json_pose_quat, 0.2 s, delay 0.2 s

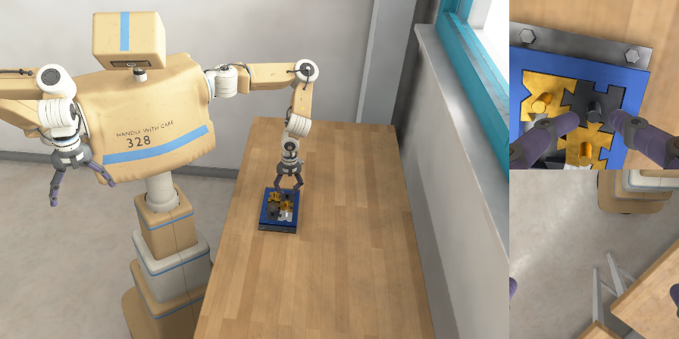R 304 -273 436, 0 0 -100, 0 100 0, 126, tips 0 -74 146, 0 74 147. L 211 437 53, 0 -1 -100, 43 90 0, 24, tips 0 20 146, 0 -20 146. Base. Camera 1282 -319 1186, -68 39 -62, 50 86 -1
{"right": {"position": [0.304, -0.273, 0.436], "rotation": [0.001, 0.000, -1.000, 0.000], "gripper": 0.126, "thumb": [0.000, -0.074, 0.146], "index": [0.000, 0.074, 0.147]}, "left": {"position": [0.211, 0.437, 0.053], "rotation": [0.002, 0.221, 0.975, -0.002], "gripper": 0.024, "thumb": [0.000, 0.020, 0.146], "index": [0.000, -0.020, 0.146]}, "base": [0.000, 0.000, 0.000]}

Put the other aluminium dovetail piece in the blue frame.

{"left": {"position": [0.180, 0.465, 0.093], "rotation": [0.002, 0.220, 0.975, -0.002], "gripper": 0.025, "index": [0.000, -0.021, 0.146]}}
